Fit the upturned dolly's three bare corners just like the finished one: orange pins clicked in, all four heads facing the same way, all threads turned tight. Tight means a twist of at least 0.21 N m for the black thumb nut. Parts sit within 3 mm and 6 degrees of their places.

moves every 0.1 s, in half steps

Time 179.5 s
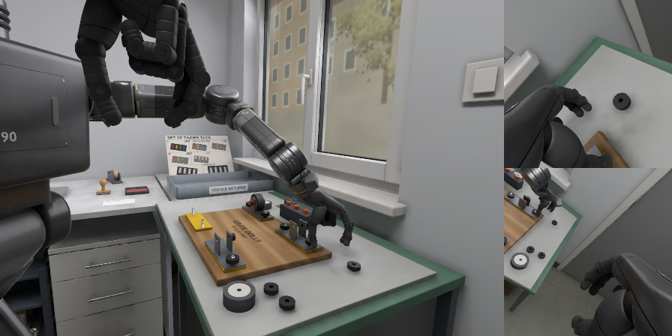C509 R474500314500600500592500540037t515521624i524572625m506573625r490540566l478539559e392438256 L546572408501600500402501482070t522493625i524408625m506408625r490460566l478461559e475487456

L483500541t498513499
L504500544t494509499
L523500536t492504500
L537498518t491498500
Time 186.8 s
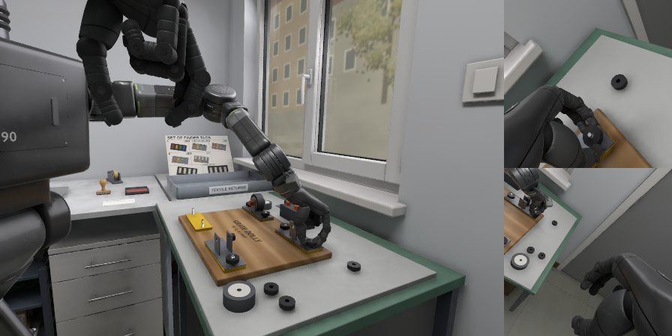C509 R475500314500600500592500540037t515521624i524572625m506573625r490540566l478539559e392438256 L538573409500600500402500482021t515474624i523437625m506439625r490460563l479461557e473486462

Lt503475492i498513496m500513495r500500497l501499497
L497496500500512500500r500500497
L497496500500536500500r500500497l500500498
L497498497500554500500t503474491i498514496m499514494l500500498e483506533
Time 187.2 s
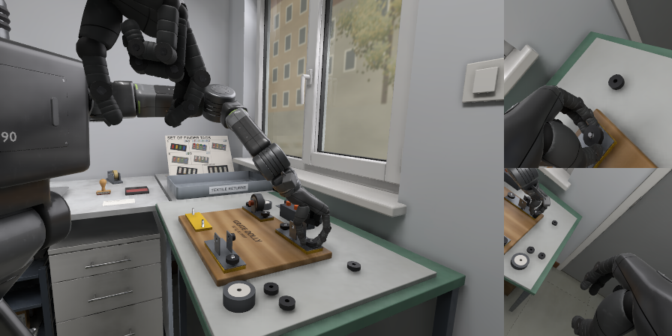C509 R475500314500600500592500540037t515521624i524572625m506573625r490540566l478539559e392438256 L538573409500600500400500492021t515474624i523437625m507439625r490460560l479460554e472486464

L499498498500560500500t503470489i498516495m499516493r500499497l500500498
L497496500500560500500t504467487i498518494m499517492l500499498
L496498498500560500500t504465486i497518493m499518491e487504522
L496498498498556501500t503467487m498517492r499499499l500499499
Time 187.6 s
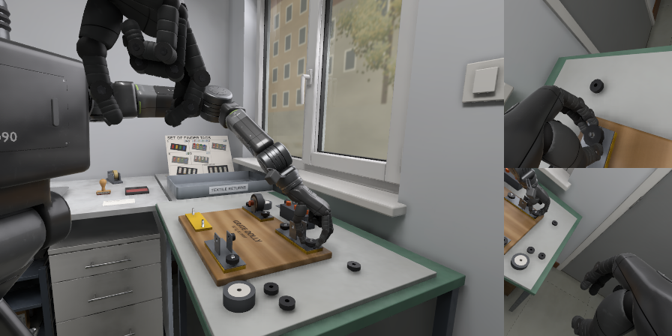C509 R475500315500600500592500540037t515521624i524572625m506573625r490540566l478539559e392438256 L538573409500600500406500534020t516473624i524438626m507439625r490459557l479460552e469486470

L496498498498552501500t502469488i497517493m498516492l500499499
L496498498500546500500t502471489i498516494m499515493r499499499
L496496498500530500500t501472490m501513494r500499499
Lr500498499l500499500
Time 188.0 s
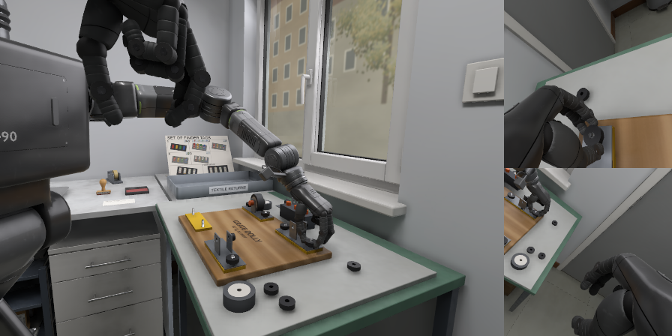C509 R475500314500600500592500540037t515521624i524572625m506573625r490540566l478539559e392438256 L538573409500600500421500561020t517473624i524437626m505440625r490458556l478459551e468487470

Lt500473490i498515495
L496498498500500500500
Lt500474491m500513494
L496496498500504500500t499475491i497514495m500512494
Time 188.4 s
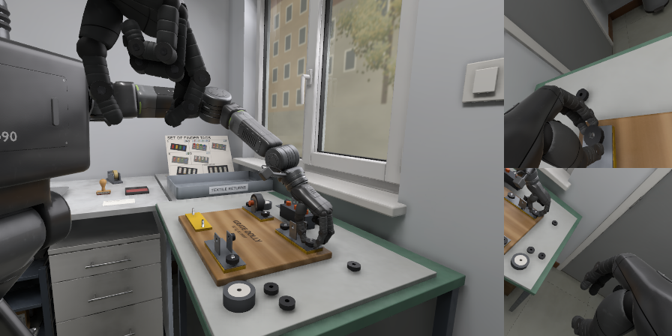C509 R474500315500600500592500540037t515521624i524572625m506573625r490540566l478539559e392438256 L538573409500600499422501562020t517473624i524437626m506440625r490457556l478458551e468487471

L496498498500520500500e492530512
L495498497500538500500i498514495e489554515
L494496500501550502500
L494496500501558502500
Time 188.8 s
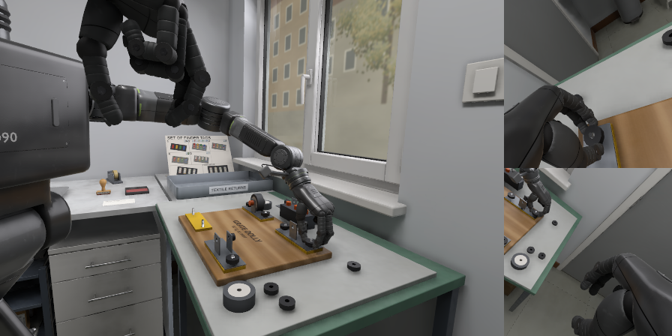C509 R475500315500600500592500540037t515521624i524572625m506573625r490540566l478539559e392439256 L538573409500600500437500578020t517473624i524437626m506440625r490457556l478458551e467495472

L494498500500562500500
L494498500500564500500t498474491i497515495
L493496498500550500500
L492496499500528500500t496473490i498516494m499512494
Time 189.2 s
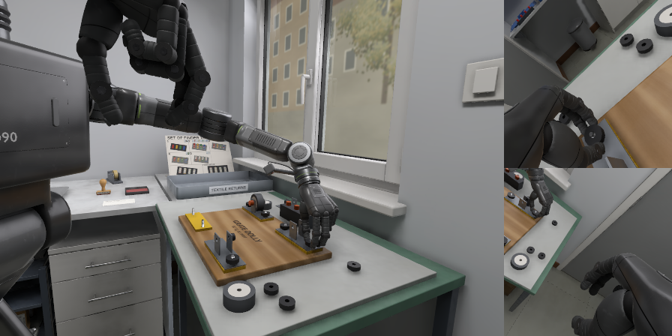C509 R475500314500600500592500540037t515521624i524572625m506573625r490540566l478539559e392439256 L538573409501600499472501596020t519473624i523437626m506441625r490457556l478458551e469503468

hold
hold
Lt495472490i497517494
L493498501501516502500m500512494
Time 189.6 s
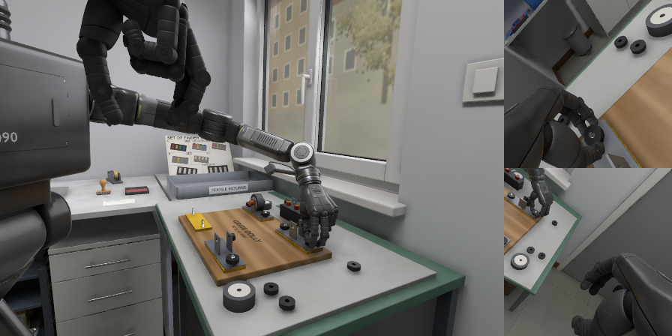C509 R475500314500600500592500540037t515521624i524572625m506573625r490540566l478539559e392439256 L538573409501600499476501597020t518473624i524437626m505441625r490457556l478458551e469503467

L494498500501540502500
L494498500501556502500t494472489i498518493
L493498501501564502500
L493496501501552502500
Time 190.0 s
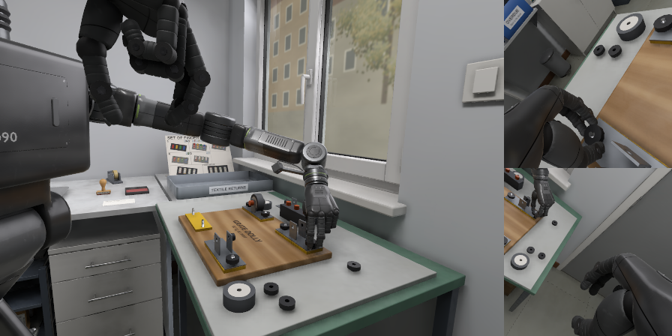C509 R475500314500600500592500540037t515521624i524572625m506573625r490540566l478539559e392439256 L538573409500600499509501600019t519472624i524436626m504442625r490457556l478458551e473506457

L493496501503530500500
Lt491472489i497518493
hold
hold
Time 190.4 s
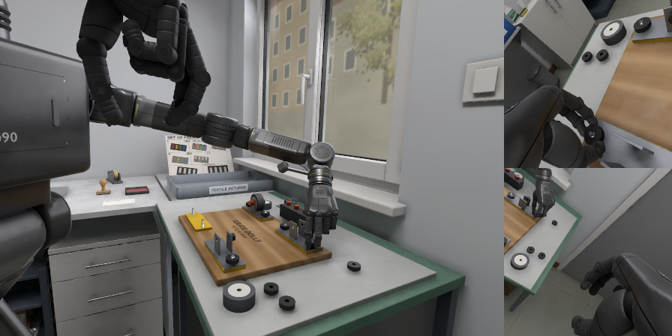C509 R475500314500600500592500540037t515521624i524572625m506573625r490540566l478539559e392439256 L538573409501600499520501598018t520472624i524436626m504442624r490457556l478458551e474506452

Lt494485496i499510498m501506498
Lt501500500i501500500m500501500
Lt500501500i500499500m500499500
Lt499501500i500499500m500498500
L493498501501502502500t498502500i499498500m500497500
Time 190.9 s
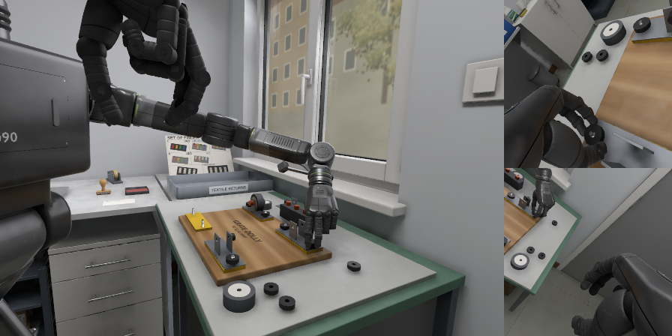C509 R475500314500600500592500540037t515521624i524572625m506573625r490540566l478539559e392439256 L538573409501600499521501598022t521474624i524434626m504441625r490457556l478458551e475506452

Lt499502500i500498500m500497500
Lt497508500i500492499m501487500r500502504l501502502
Lt496506500i500494499m502485499r500501503l500501503
Lt496503500m503488499r500502507l501502505
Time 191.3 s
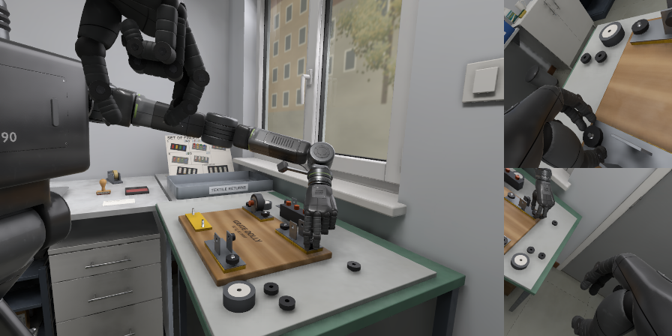C509 R474500314500600500592500540037t515521624i524572625m506573625r490540566l478539559e392439256 L537573409500600499521501598037t518480624i524428625m504429625r490458558l478459553e475506452

Lt497499500m502497500r500500504l500501503
Lm501502501r500500504
L498496501r500500502l500500502
Lr500500502
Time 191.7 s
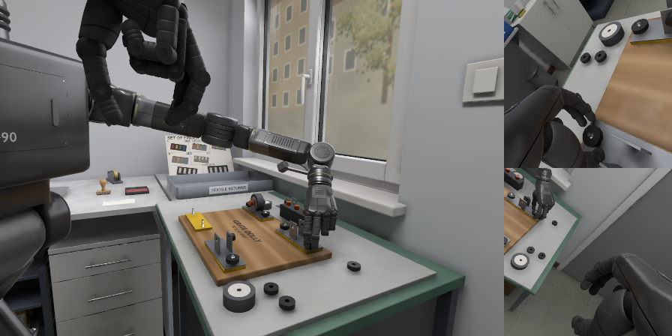C509 R475500314500600500592500540037t515521624i524572625m506573625r490540566l478539559e392439256 L537573409500600499521501598038t515479624i524427625m506427625r490459563l478460556e475506452

hold
Lr500501501l501500502
L498490501t500501500i500499500m500498500r500501501
L500474500
L506464495500488500500i500499500r500500501l500501501
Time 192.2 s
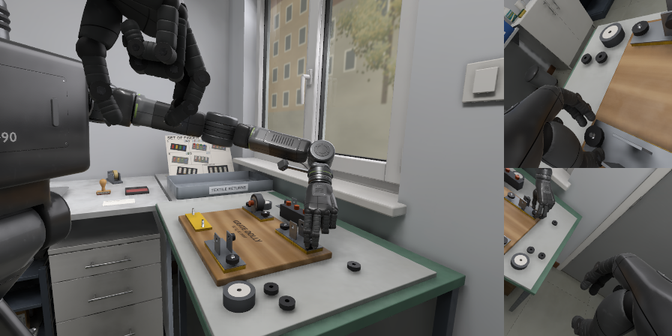C509 R475500314500600500592500540037t515521624i524572625m506573625r490540566l478539559e392439256 L537570409500600500521500598039t515480624i524426625m506426625r490459565l479460559e475505453

L516468488500470500500r500500501e497478518
L530476480500450500500e497480518
L542482472500438500500e499484511
L549488465500430500500e498488504
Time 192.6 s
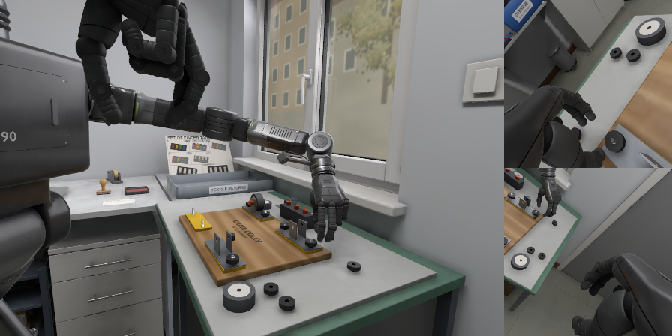C509 R474500314500600500592500540037t515521624i524572625m506573625r490540566l478539559e392438256 L543566405500600500490500600040t515480624i524426625m506425625r490460566l478461560e474501456

L552492466500428500500e503484495
L552496466499428498500
L551498467500430497500
L545496469500440497500
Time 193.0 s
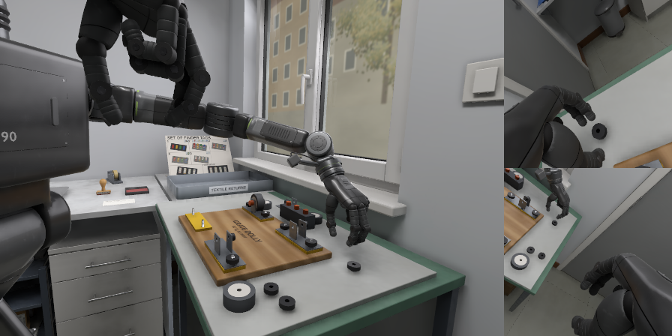C509 R475500314500600500592500540037t515521624i524572625m506573625r490540566l478539559e392438256 L554565398500600500443500582040t515480624i524426625m506425625r490460566l478461560e476498453

L534496476500454500500
L519498486500472500500
L508498493500486497500
hold
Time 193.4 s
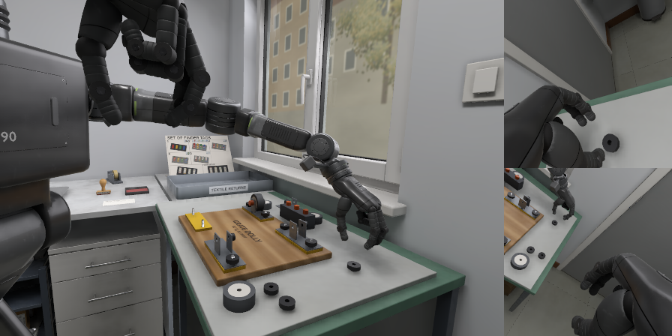C509 R475500314500600500592500540037t515521624i524572625m506573625r490540566l478539559e392438256 L559565394500600500426500567040t515480624i524426625m506425625r490460566l478461560e477496448

hold
hold
hold
L498520501501500502500
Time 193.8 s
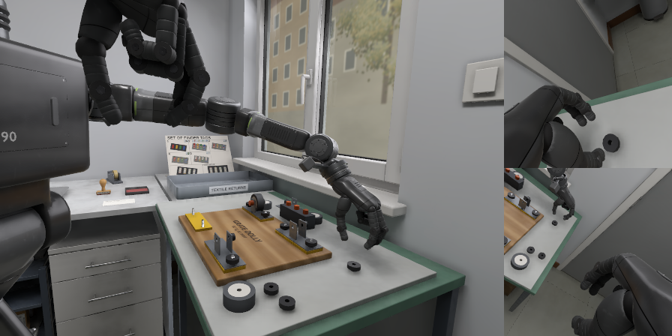C509 R474500314500600500592500540037t515521624i524572625m506573625r490540566l478539559e392438256 L559565394501600500425501567040t515480624i524426625m506425625r490460566l478461560e477496449

L498540501
L496554501e503530482
L497552500500500500500e501528480
L498544501
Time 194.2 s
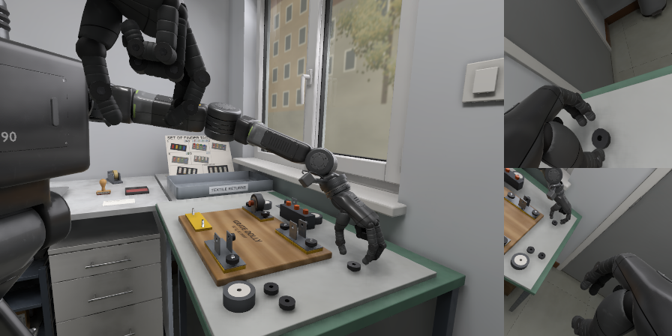C509 R475500314500600500592500540037t515521624i524572625m506573625r490540566l478539559e392438256 L559575394500600500425500567040t515480624i524426625m506425625r490460566l478461560e477501445

L498534501
L497518500
L497506500
L498498501500500500500
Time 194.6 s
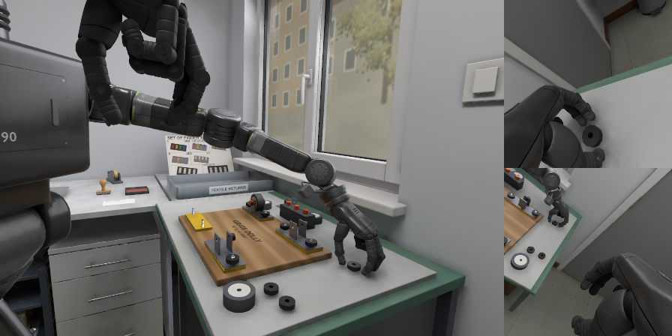C509 R474500314500600500592500540037t515521624i524572625m506573625r490540566l478539559e392438256 L559580394500600500425500567040t515480624i524426625m506425625r490460566l478461560e477505444

hold
hold
Lt500498500i500502500m500503500
Lt500496500i500504500m500505500
Li500504500m500505500
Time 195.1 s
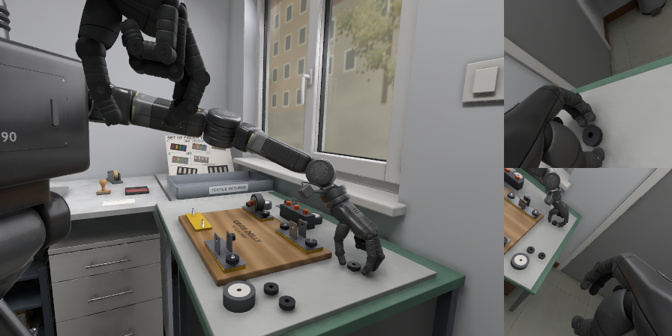C509 R474500314500600500592500540037t515521624i524572625m506573625r490540566l478539559e392438256 L559580394499600500425499567036t515478624i524428625m506428625r490460566l478461560e477505443

Lt500496500i500504500m500505500
Lt500497500i500504500m500505500
Lt500497500i500504500m500505500
Lt499497500i500504500m500505500
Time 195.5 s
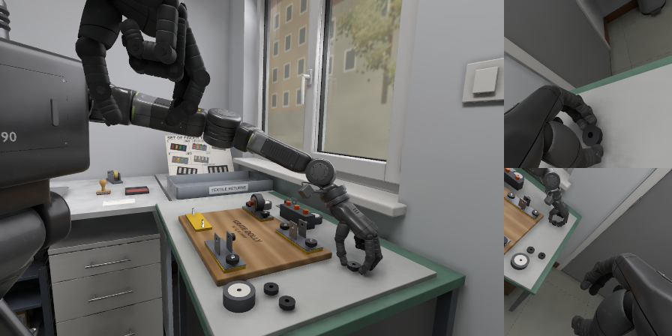C509 R474500314500600500592500540037t515521624i524572625m506573625r490540566l478539559e392438256 L559580394499600500425499567026t516475624i524433625m506434625r490460566l478461560e477505443

Lt499499500i500504500m500501500
Lt500501500i500504500
Lt500501500i500504500
Lt500496499i499501500m500503499
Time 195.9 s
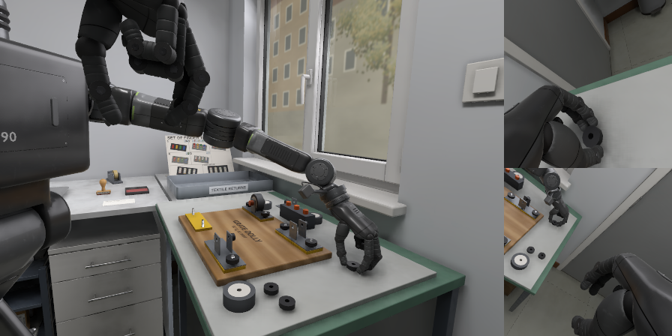C509 R474500314500600500592500540037t515521624i524572625m506573625r490540566l478539559e392438256 L559580394499600500425499567025t515476624i524437625m506435626r490460566l478461560e477505443

Lt501489498i499502499m500505498r500500498l501499498
Lr500500497
Li500503499l501500497
Lt500490498i499504499m500505498r500500497l501500497
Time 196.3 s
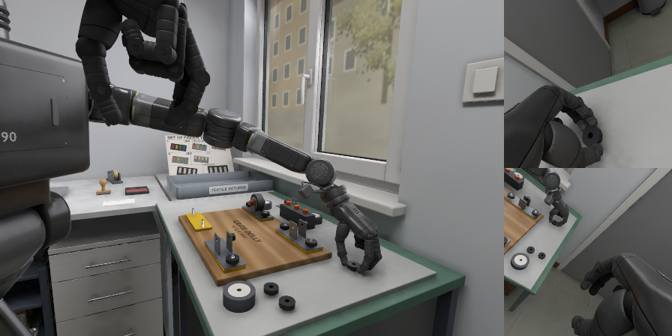C509 R474500314500600500592500540037t515521624i524572625m506573625r490540566l478539559e392438256 L559580394499600500425499567023t515473624i524436625m506435625r490460564l479461558e477505443

L498494501t500489497i499505498m500506498r500500497
L498490501r500500497l500500498
L498476501500502500500t500488497i500506499m499507498r500500497l500500498
L491460502500506500500l500500498
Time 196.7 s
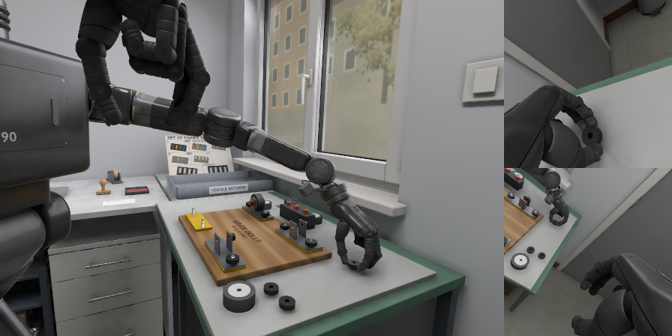C509 R474500314500600500592500540037t515521624i524572625m506573625r490540566l478539559e392438256 L559578394499600500426499567022t515473624i524437625m507436625r490460560l479461555e477504444

L476438505500520500500t500488497r500499497l500499498
L455424509500536500500
L441408514500548500500t501487497m500508497l500499498e482458565
L428400517498556501500t501485496i498506498m500509497r500499498e478456566
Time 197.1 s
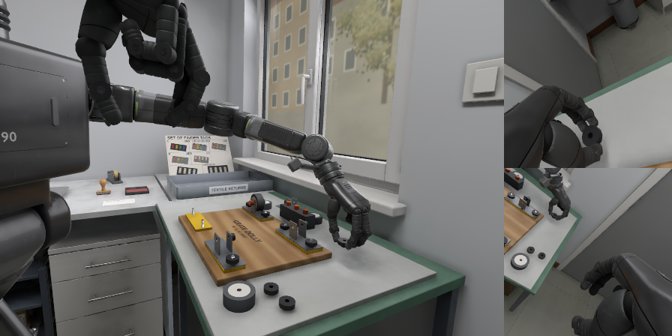C509 R474500314500600500592500540037t515521624i524572625m506573625r490540566l478539559e392438256 L552564396500600501442499582022t515473624i524437625m506436625r490459558l479460552e475496455

L415404518498558501500t501483495i498507497m500509496l500499499e474462565
L404418520498560501500r499499499l500499499e470472566
L391438523498560501500i499507498r499498499e465480564
L380460527500560503500e460490564
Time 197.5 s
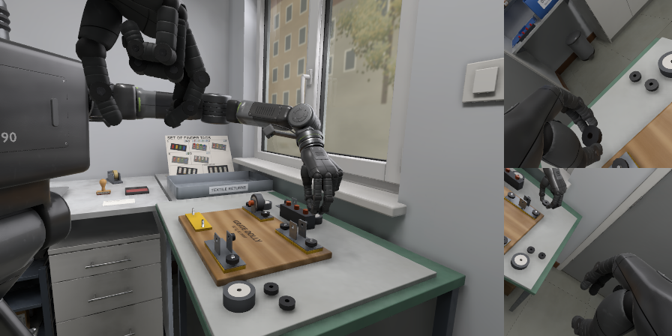C509 R474500314500600500592500540037t515521624i524572625m506573625r490540566l478539559e392439256 L533547400500600500480500598021t515473624i523437625m506436625r490458556l478458551e469490470

L375476526498560501500e459496559
L372492526500560503500e461504552
L372502526500560503500e463506545
L375512526500560503500e461508544
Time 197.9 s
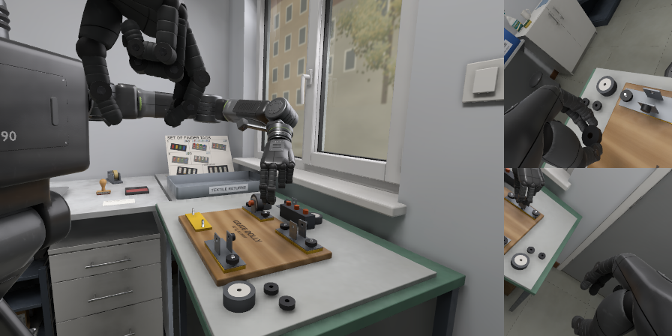C509 R474500315500600500592500540037t515521624i524572625m506573625r490540566l478539559e392438256 L507545406500600500522500597021t515473624i524437625m506436625r490457556l478458551e460489481

L382534525500560503500e471516530
L389556524500560503500e477522522
L408570519498556501500e488522510
L424578516500552503500
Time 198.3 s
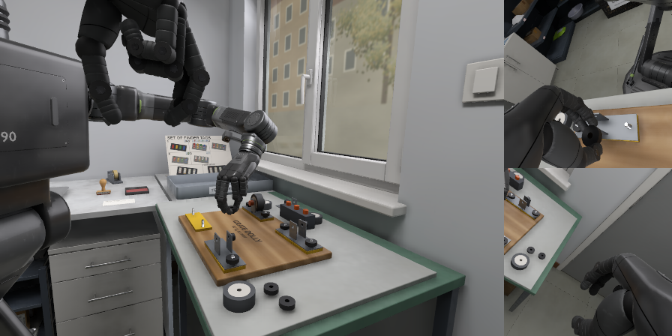C509 R474500315500600500592500540037t515521624i524572625m506573625r490540566l478539559e392439256 L485555411500600500560500580021t515473624i524437625m506436625r490457556l478458551e455493487

L445564510501540502500
L461546507500528500500
L480522504500514500500t500484496
L493506501
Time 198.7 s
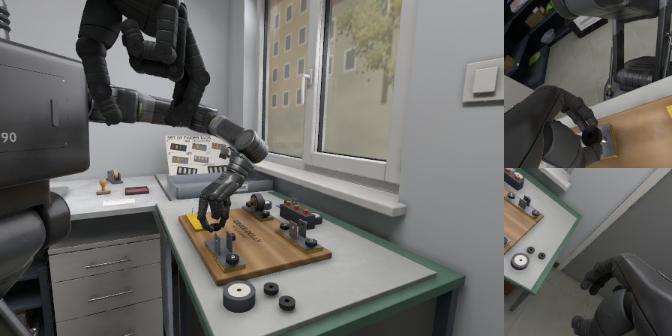C509 R474500314500600500592500540037t515521624i524572625m506573625r490540566l478539559e392439256 L477565413500600500576500565021t515473624i524437625m506436625r490457556l478458551e455497486

hold
hold
hold
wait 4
L500506497
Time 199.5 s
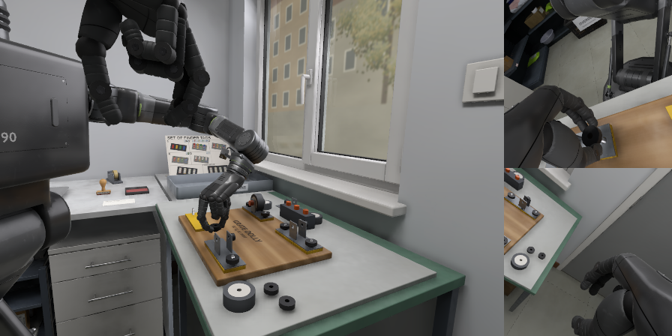C509 R474500314500600500592500540037t515521624i524572625m506573625r490540566l478539559e392439256 L477565413499600500576500565021t515473624i524438625m506436625r490457556l478458551e456497486

L499514496
L497518497
L497518500
L500518500
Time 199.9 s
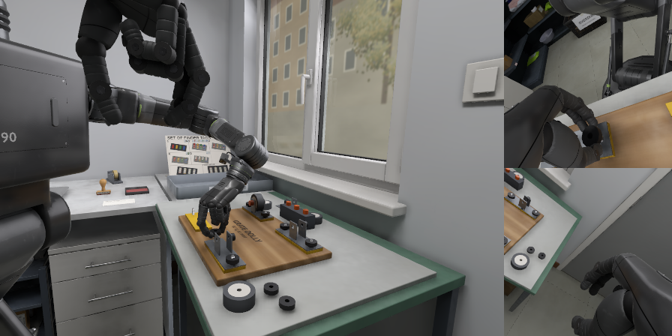C509 R474500314500600500592500540037t515521624i524572625m506573625r490540566l478539559e392439256 L477569413499600500576500565021t515473624i524438625m506436625r490457556l478458551e456498485

L499520498500506500500
L499514498502530499500
L500504500502556499500e534500463
L500500500500570500500
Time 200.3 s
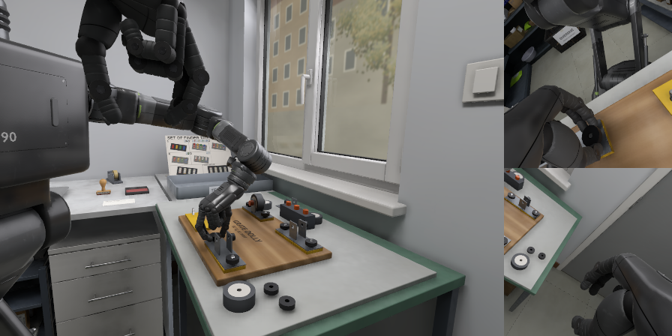C509 R474500315500600500592500540037t515521624i524572625m506573625r490540566l478539559e392439256 L477572413500600501590500544021t516473624i524438625m506436625r490457556l478458551e460499481

L500500500500568500500
L500500500500546500500
Lt498483495m500508497
hold
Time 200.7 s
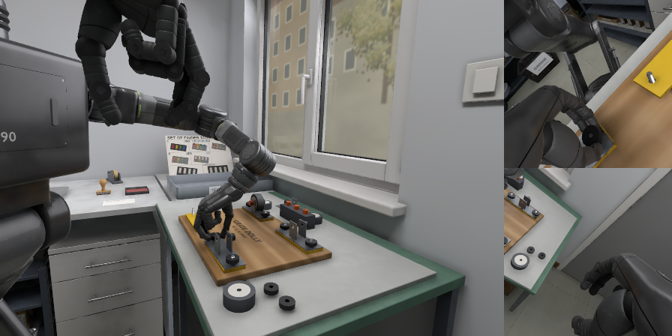C509 R474500314500600500592500540037t515521624i524572625m506573625r490540566l478539559e392438256 L477572413500600501598500519021t516473624i524438625m506436625r490457556l478458551e464500475

hold
Lt499492498i500503499m500504499
L499498498t501500500i500499500m500501500
Lt501501500m500499500
Lt500501500i500498500m500498500
L496500498t500502500i500498500m500498500
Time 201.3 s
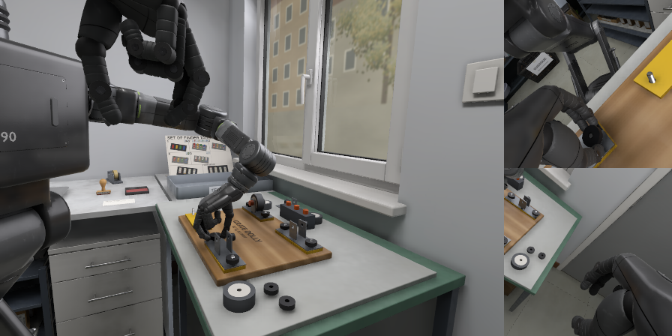C509 R474500314500600500592500540037t515521624i524572625m506573625r490540566l478539559e392438256 L477572413500600501598500519025t516475624i524436625m506435625r490457556l478458551e464500475

L490500498t500502500i500497500m500497500
L487500498t499508500i500490500m500492500r500502504l500501503
L487500498t499514499i500485500m500487500r500501503
L486500496t499519499i500482500m500483500r500502507l501502506
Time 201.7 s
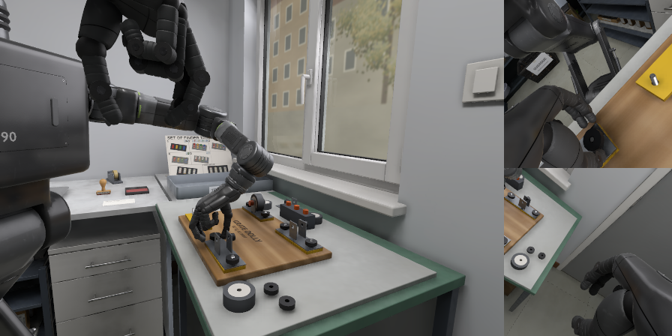C509 R474500314500600500592500540037t515521624i524572625m506573625r490540566l478539559e392438256 L475572413500600501598500519042t515484624i524426625m506427625r490458558l478459553e464500475

L487500498t499520499i500482500m500482500r500500504l501501504
L487500498498502501500t500510500m500487500r500500504l500500503
L487500498t500502500i500493500r500500502l500500502
Lr500500502
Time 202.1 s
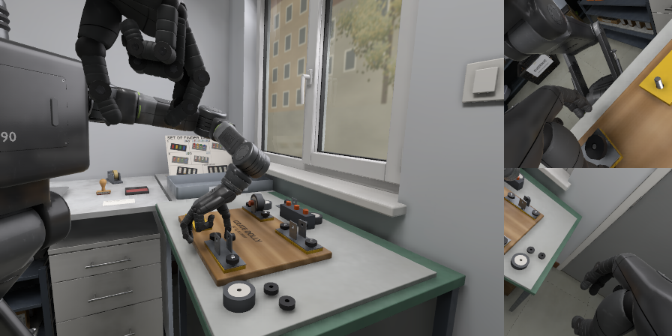C509 R474500314500600500592500540037t515521624i524572625m506573625r490540566l478539559e392438256 L472572412499600500598500518077t515500624i524409625m507409625r490458563l478460557e464501476

hold
Lr500500501l501500501
Lr500501501
hold
L492498499499498498500r500501501l500501501
L485498497
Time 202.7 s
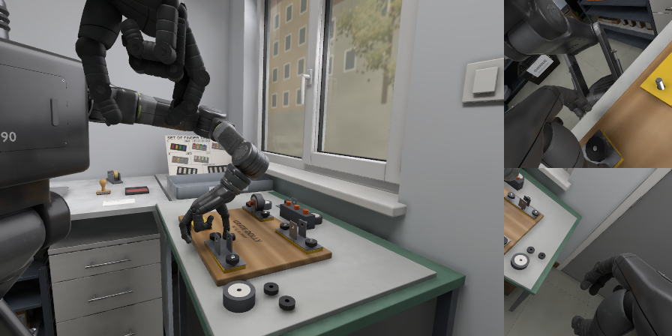C509 R474500314500600500592500540037t515521624i524572625m506573625r490540566l478539559e392438256 L472572412500600500598500518076t515499624i524408626m507408625r490459565l479461559e463501476

L483498483e505492496
L481498469e514496483
L470498471t499497501
L459498483t498495501
